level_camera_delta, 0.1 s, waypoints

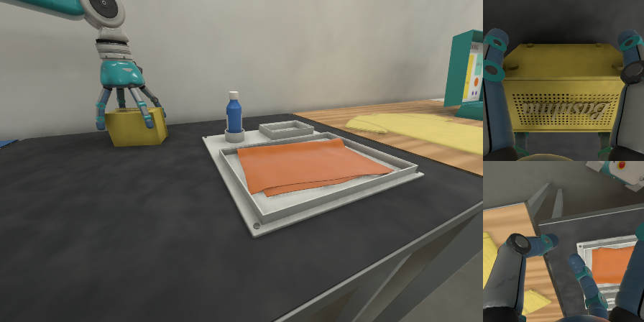R 386 -18 149, 0 100 -1, -84 0 55, 19, tips 0 -16 123, 96 0 109, 0 16 123, -95 0 110. L -271 103 414, 0 100 0, 61 0 79, 126, tips 0 73 123, 73 0 123, 0 -73 123, -73 0 123. Base. Head 12 29. Camera 164, 0 48 88, 100 0 0

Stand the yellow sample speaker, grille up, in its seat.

R501499500500500500499t500500501i500500501m500501500r498500498 L500499501500499499496t500495500i494500500m500506500r505500500 B500500500
